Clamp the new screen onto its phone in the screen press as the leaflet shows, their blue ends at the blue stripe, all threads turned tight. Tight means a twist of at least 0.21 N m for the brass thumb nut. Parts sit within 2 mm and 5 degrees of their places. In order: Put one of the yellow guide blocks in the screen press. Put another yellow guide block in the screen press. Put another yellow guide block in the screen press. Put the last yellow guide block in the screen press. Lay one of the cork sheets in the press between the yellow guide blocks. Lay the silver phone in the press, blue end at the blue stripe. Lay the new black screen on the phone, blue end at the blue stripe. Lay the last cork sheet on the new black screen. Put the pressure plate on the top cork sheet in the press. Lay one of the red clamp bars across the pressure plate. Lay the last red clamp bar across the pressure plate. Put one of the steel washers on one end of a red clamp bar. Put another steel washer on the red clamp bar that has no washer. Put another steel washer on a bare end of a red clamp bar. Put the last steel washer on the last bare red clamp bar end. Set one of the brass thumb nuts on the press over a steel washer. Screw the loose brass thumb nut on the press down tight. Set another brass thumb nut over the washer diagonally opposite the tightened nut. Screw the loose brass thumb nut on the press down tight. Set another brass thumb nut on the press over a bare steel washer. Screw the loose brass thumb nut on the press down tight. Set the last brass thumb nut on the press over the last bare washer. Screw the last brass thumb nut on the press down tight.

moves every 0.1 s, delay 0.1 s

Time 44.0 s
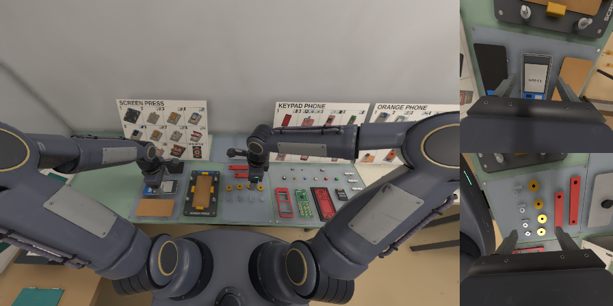C552 R526637322500600500515500599079e584542283 L430654326500600500504500400084e421537274

R539494496500535500500
R538494495500533500500
R539494495500533500500 L500499500
R538494495500533500500
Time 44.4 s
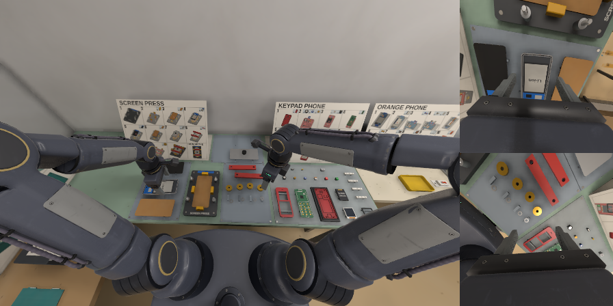C552 R543635320500600500561500579079e586538268 L430654326500600500504500400084e421537274

R536495495500532499500
R532495496500529499500
R525496497500522500500
R515497498500513500500
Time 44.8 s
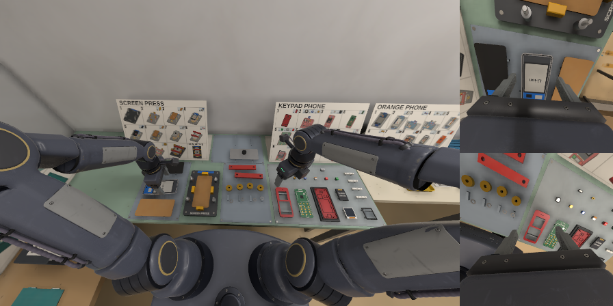C552 R558633319500600500591500542079e585535256 L430654326500600500504500400084e421537274

hold
R501499499
hold
R500500499500500500500
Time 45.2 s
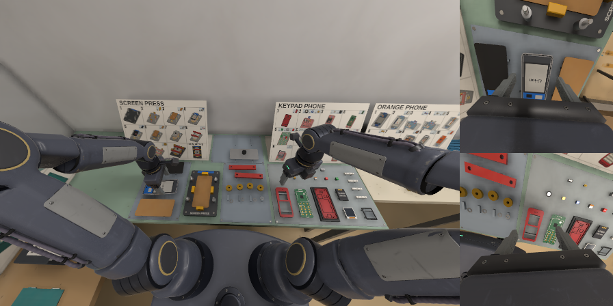C552 R562632319500600500595500531079e584535254 L430654326500600500504500400084e421537274

hold
hold
L499500499
R499500498
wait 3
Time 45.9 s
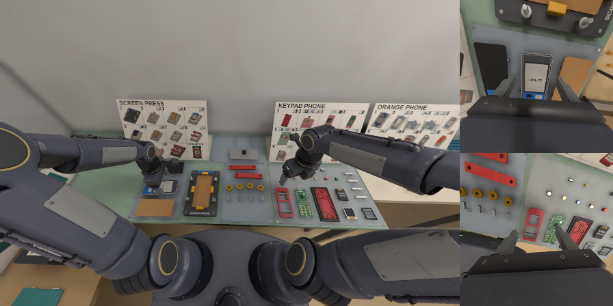C552 R562633318500600500595500531079e584535254 L429654326500600500504500400084e421537274

L500509499
L500519500
L500521500
L500517499
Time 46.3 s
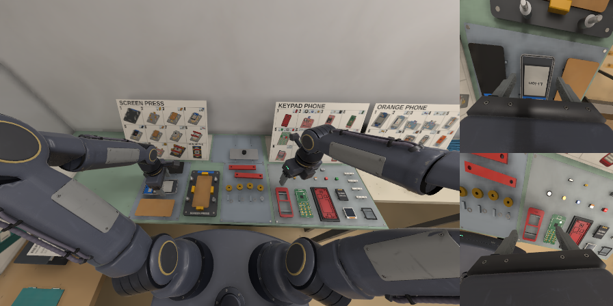C552 R562633318500600500595500531079e584535254 L429660326500600500504500400084e421539279

L500509498
hold
hold
hold
L500499500500500500460
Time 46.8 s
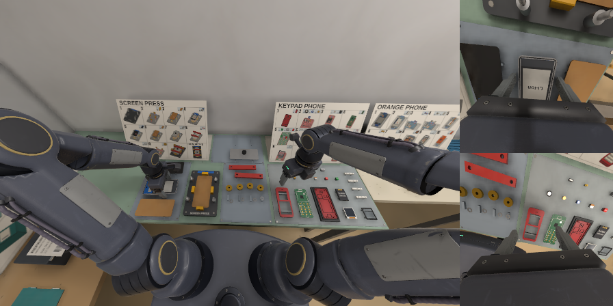C552 R562633318500600500595500531079e584535254 L429663326500600500504500400084e420540281

L500499500500500500460
L501500499500500500460
hold
hold
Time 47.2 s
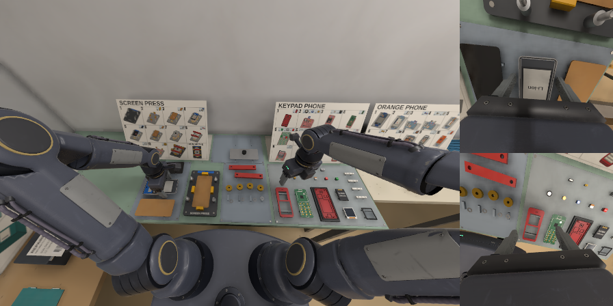C552 R562633318500600500595500531079e584535254 L430663326500600500504500400080e420540282

L500499499500500500460
L500499499500499500490
L500499499500499500490
L500493499500500500490
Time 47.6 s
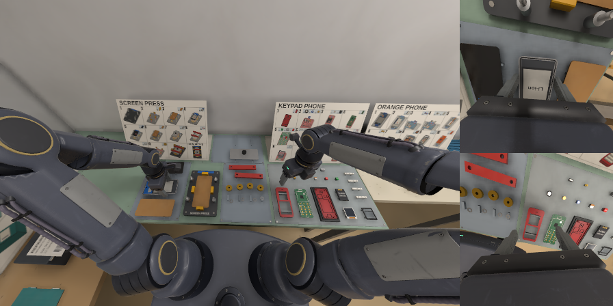C552 R562633318500600500595500531079e584535254 L430663326500600500505500400071e420540282

L500481499500501500500
L505471498500507500500
L515467495500516500500
L522472493500524500500
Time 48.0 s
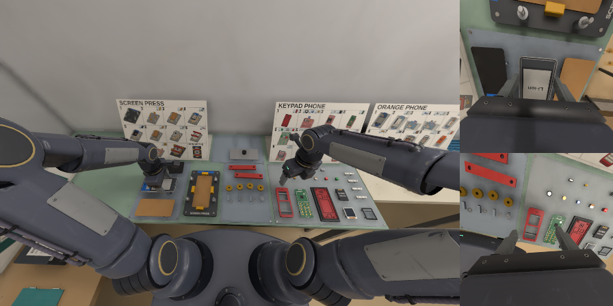C552 R562632318500600500595500531079e584535254 L431654326500600500497500400071e421538276

L526483492500529500500
L527493492500531500500
L528497492500532500500
L528499491500532500500
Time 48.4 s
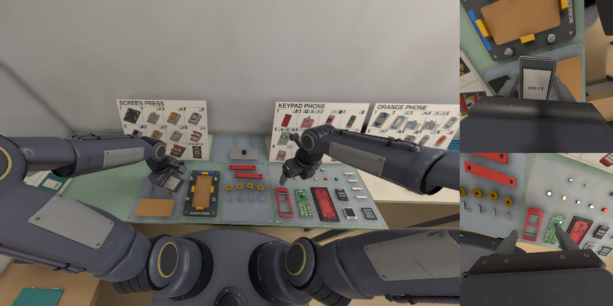C552 R562633318500600500595500531079e584535254 L444648322500600500450500413071e422536269

L528499491500532500500
L528499491500531500500
L528499491500531500500
L528500491500532500500
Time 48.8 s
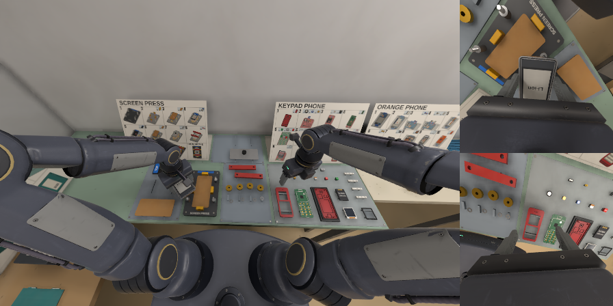C552 R562633318500600500595500531079e584535254 L454648319500600500419500441071e423536271

L528500491500531500500
L528503491500530499500
L526507491500529499500
L521512493500524500500
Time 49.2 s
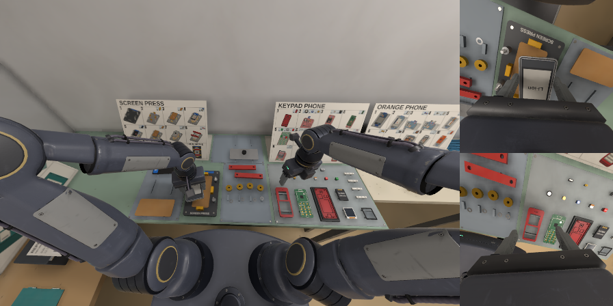C552 R562633318500600500595500531079e584535254 L467650315500600500401500488071e426537278

L513516496500515500500
L507514497500508499500
L502507498
R500499499
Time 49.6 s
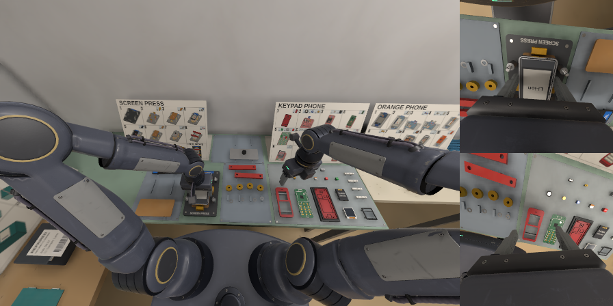C552 R562633318500600500595500531079e584535254 L471655314500600499400500504071e428539284

hold
hold
L499501499501500501500
L499503499
L499507499501500500500
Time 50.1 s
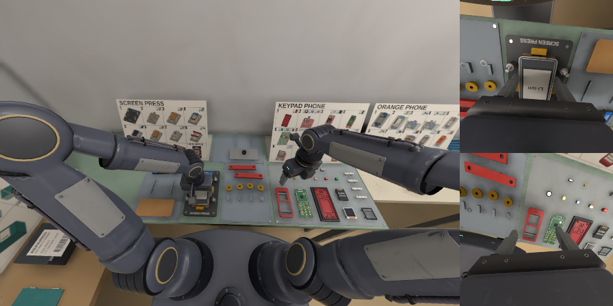C552 R562632318500600500595500531079e584535254 L471656314500600500400500503071e428539285

L500510499
L500511499
L500509499
hold
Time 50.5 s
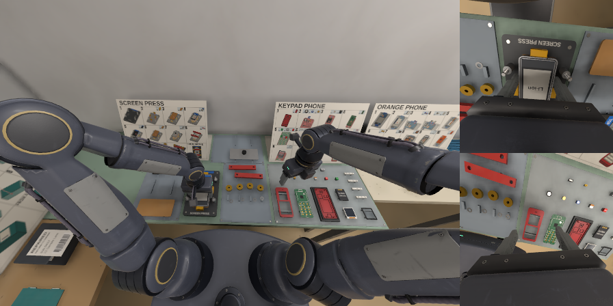C552 R562632318500600500595500531079e584535254 L471660314500600500400500503071e429540288

hold
hold
L500500500500500500510
hold
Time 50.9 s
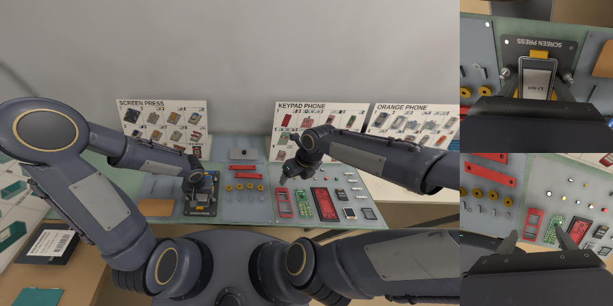C552 R562632318500600500595500531079e584535254 L471661314500600500400500503071e430541290

hold
hold
hold
hold
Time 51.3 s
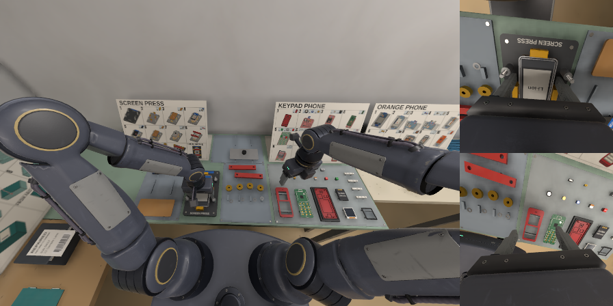C552 R562633318500600500595500531079e584535254 L471661314500600500400500503081e430541290

L499493499
L499481499
L494470504500494500500
L484464511500485500500
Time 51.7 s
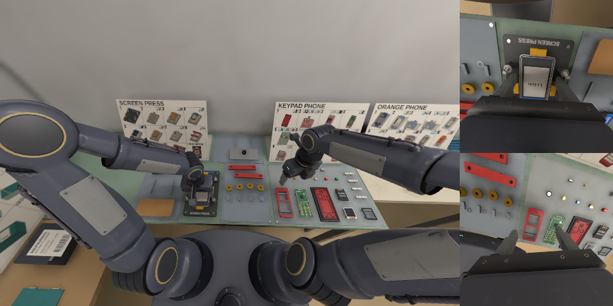C552 R562633318500600500595500531079e584535254 L471656314500600500400500502081e428539286

L472469519500475500500
L461483526500467500500
L456495530500462500500
L454499532500460500500
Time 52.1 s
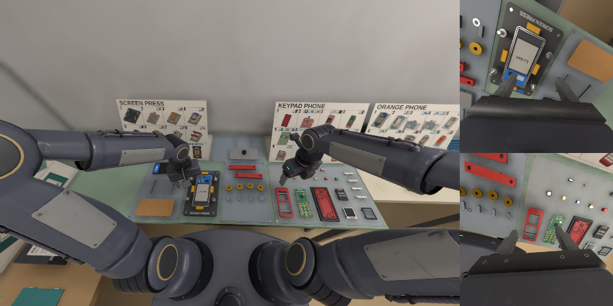C552 R562633318500600500595500531079e584535254 L455646325500600500410500456081e423537275

L453499532500460500500
L455500531500461500500
L455500532500460501500
L456500531500461501500
